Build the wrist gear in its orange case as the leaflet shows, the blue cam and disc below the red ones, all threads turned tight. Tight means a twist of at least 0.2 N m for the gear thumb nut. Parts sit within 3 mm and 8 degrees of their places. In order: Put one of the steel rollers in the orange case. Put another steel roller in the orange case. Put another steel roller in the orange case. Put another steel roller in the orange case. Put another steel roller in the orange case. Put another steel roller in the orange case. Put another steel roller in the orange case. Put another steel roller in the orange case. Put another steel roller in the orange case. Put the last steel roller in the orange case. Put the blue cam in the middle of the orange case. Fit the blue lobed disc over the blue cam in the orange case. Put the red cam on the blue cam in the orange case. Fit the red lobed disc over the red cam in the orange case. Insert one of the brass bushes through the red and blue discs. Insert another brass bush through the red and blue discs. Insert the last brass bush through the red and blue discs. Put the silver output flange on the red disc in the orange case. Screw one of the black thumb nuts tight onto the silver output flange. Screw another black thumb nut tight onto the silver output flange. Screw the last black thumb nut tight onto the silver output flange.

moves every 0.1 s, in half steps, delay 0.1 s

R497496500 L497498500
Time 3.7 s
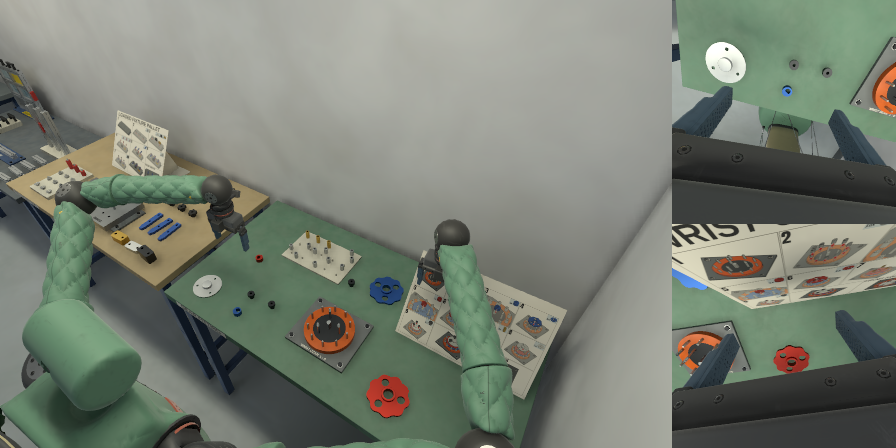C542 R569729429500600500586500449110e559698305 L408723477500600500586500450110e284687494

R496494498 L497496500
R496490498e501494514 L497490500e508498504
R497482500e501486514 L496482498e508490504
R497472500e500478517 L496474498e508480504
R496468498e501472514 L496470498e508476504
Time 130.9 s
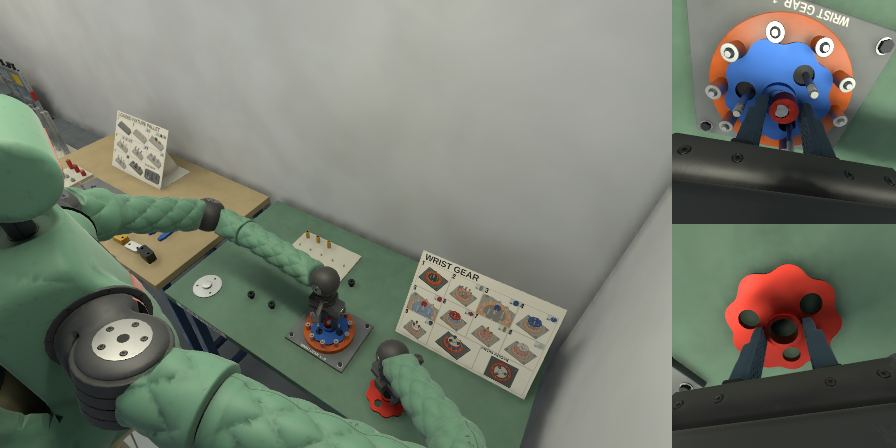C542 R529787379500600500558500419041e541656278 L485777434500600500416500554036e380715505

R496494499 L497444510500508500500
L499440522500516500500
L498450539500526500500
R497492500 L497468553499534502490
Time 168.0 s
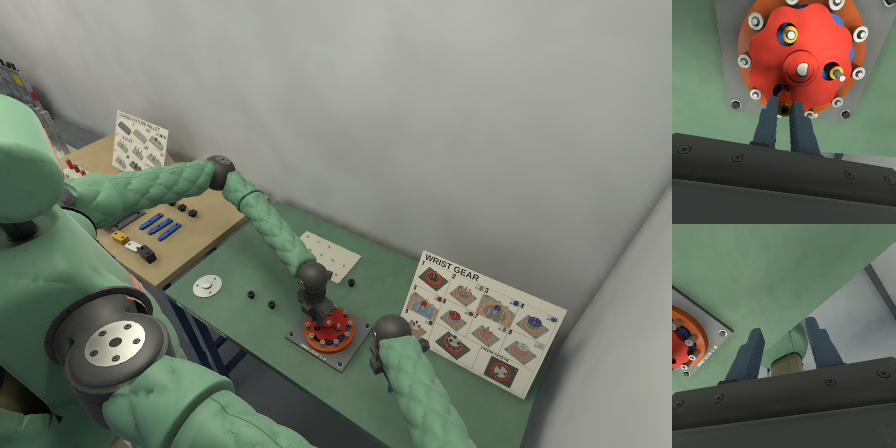C542 R525747371500600500541500409047e533642254 L477766429500600500575500434015e393682519

L496508499
L496510499
L497510500
L497510500
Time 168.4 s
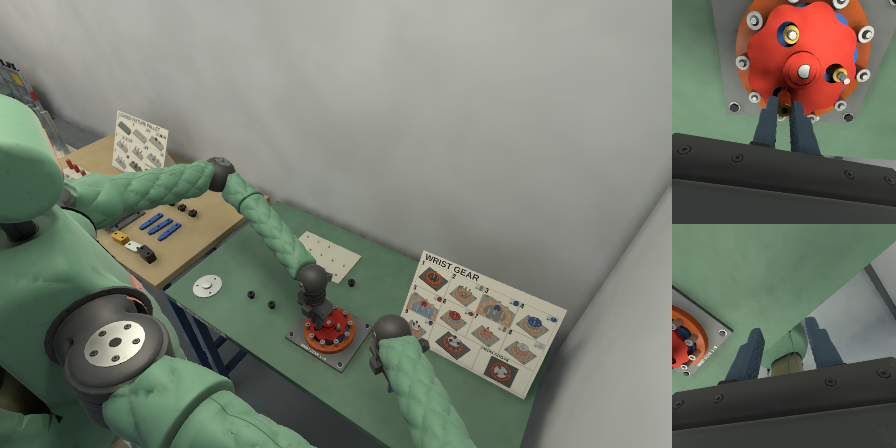C542 R525747371500600500541500409047e533642254 L477769429500600500575500434015e393683519

L497508500
L497508500
L498508499
L498508499
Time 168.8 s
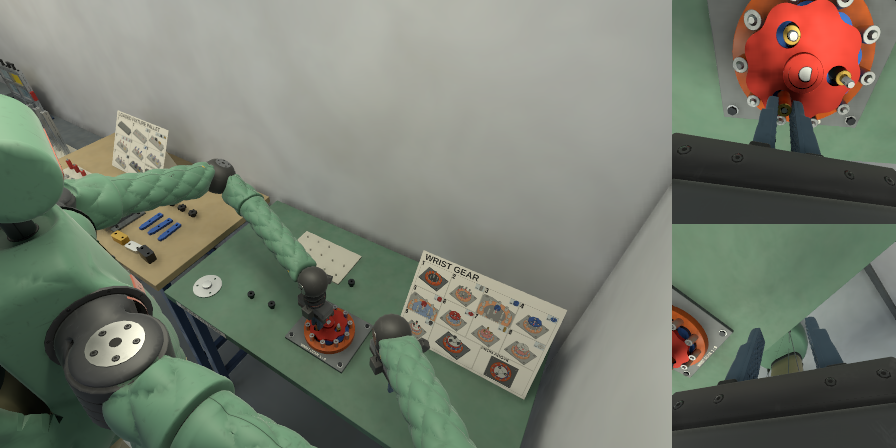C542 R525747371500600500541500409047e533642254 L477771429500600500575500434015e393684518

L498510499
L497510500
L497508500
L496508499
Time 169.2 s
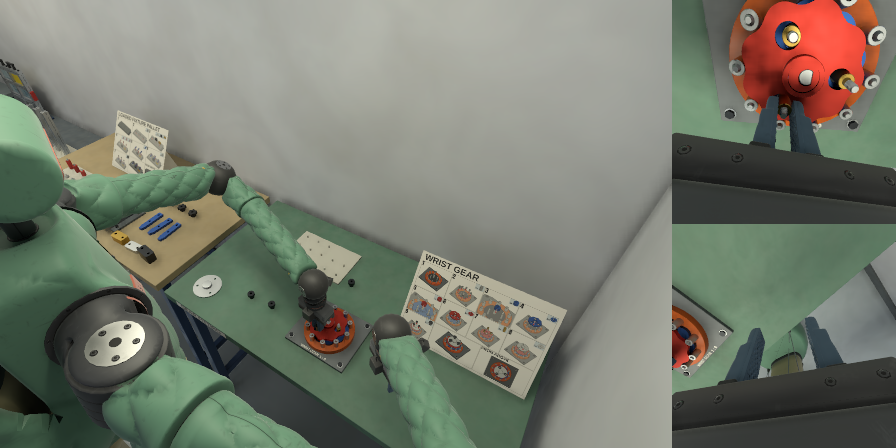C542 R525747371500600500541500409047e533642254 L477774429500600500575500434015e393686518

L496506499
hold
hold
L497498500500500500511
hold
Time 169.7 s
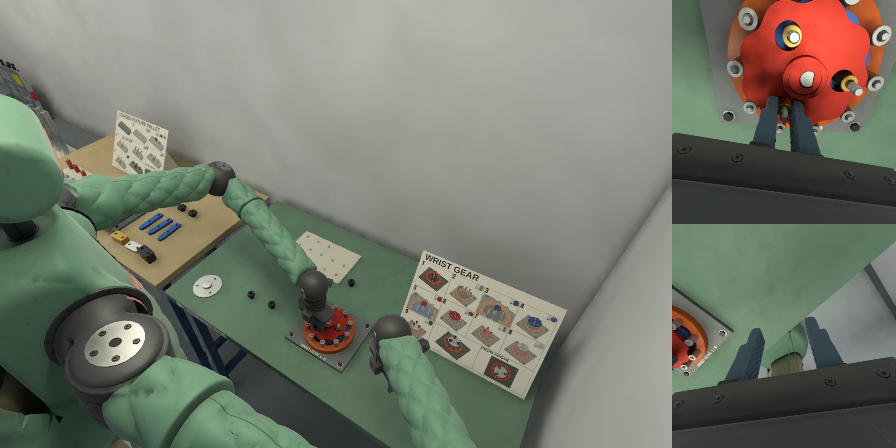C542 R525747371500600500541500409047e533642254 L477775429500600500575500434015e393686517

hold
L496496499
hold
hold
